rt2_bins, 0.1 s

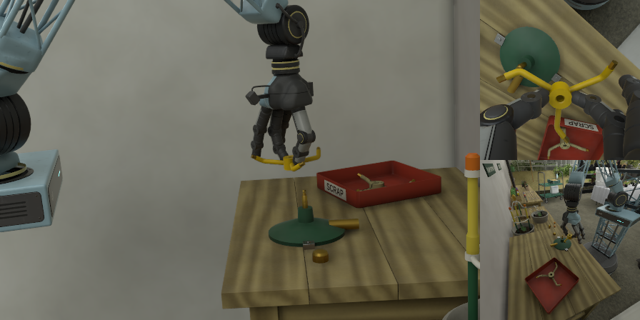R 676 32 154, 0 0 -100, -33 94 0, 29, tips 0 -27 175, 30 95 177, 0 25 177, -30 95 176. Camera 308 -1335 466, 18 96 -22, 98 -20 -8

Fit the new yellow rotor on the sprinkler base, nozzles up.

0 128 111 127 128 128 148 232 128 128 128 128 128 128 128 128 128 128 128 128
